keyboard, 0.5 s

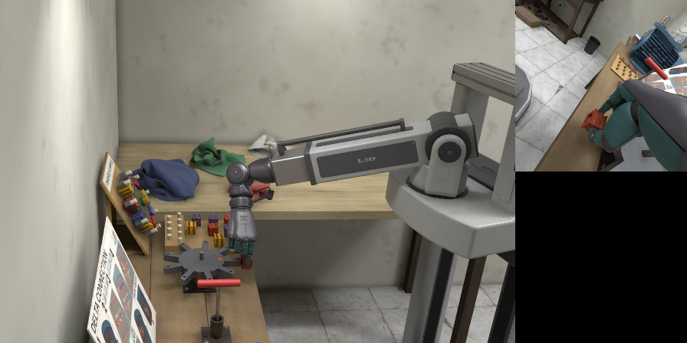R 30 914 1500, 0 100 0, 14 0 -99, 10, tips 16 24 122, 15 65 123, 7 33 70, -8 28 65, -16 31 57. Base. Camera 986, 3 40 92, 100 -7 0

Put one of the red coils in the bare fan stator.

> a27 s5 x10
